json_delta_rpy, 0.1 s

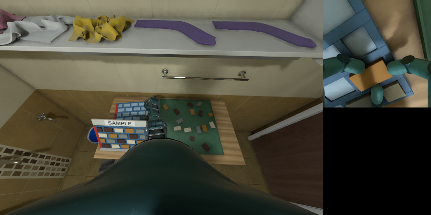R 594 97 15, -2 -1 -100, -82 -58 2, 38, tips 0 -29 137, 22 13 136, -24 14 136. Base. Head 0 57. Camera 100 0 863, 54 0 -84, 0 -100 0

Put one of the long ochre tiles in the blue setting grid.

{"arm": {"position": {"x": 0.1, "y": 0.0, "z": 0.5}, "grip": 0.28, "index": {"index_x": 1.4, "index_y": 0.7, "index_z": -0.3}}}
